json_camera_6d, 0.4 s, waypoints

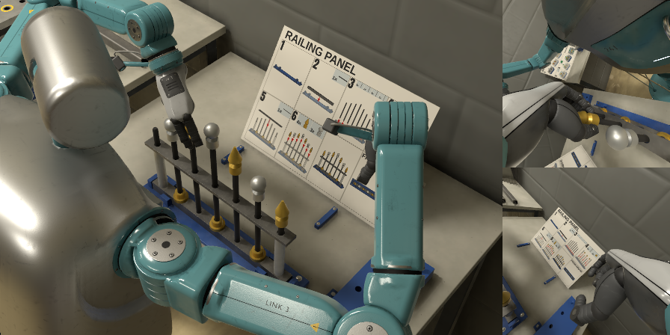R 196 -4 1059, -16 63 76, 43 -65 63, 27, tips 16 18 106, 16 76 108, 6 44 74. L -116 -62 1235, 26 62 74, -31 -67 67, 19, tips 14 -29 125, 24 -64 126, 7 -62 125. Base. Camera 1117, 0 -69 -73
{"right": {"position": [0.196, -0.004, 1.059], "rotation": [-0.887, -0.429, 0.172, 0.434, -0.645, 0.629], "gripper": 0.027, "thumb": [0.016, 0.018, 0.106], "index": [0.016, 0.076, 0.108], "middle": [0.006, 0.044, 0.074]}, "left": {"position": [-0.116, -0.062, 1.235], "rotation": [-0.915, 0.403, -0.019, -0.311, -0.674, 0.670], "gripper": 0.019, "thumb": [0.014, -0.029, 0.125], "index": [0.024, -0.064, 0.126], "middle": [0.007, -0.062, 0.125]}, "base": [0.000, 0.000, 0.000]}

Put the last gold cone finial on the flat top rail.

{"right": {"position": [0.196, -0.004, 1.059], "rotation": [-0.887, -0.429, 0.172, 0.434, -0.645, 0.629], "gripper": 0.027, "thumb": [0.016, 0.018, 0.106], "index": [0.016, 0.076, 0.108], "middle": [0.006, 0.044, 0.074]}, "left": {"position": [-0.116, -0.062, 1.235], "rotation": [-0.912, 0.409, -0.023, -0.318, -0.672, 0.668], "gripper": 0.036, "thumb": [0.016, -0.021, 0.125], "index": [0.024, -0.072, 0.126], "middle": [0.007, -0.071, 0.125]}, "base": [0.000, 0.000, 0.000]}
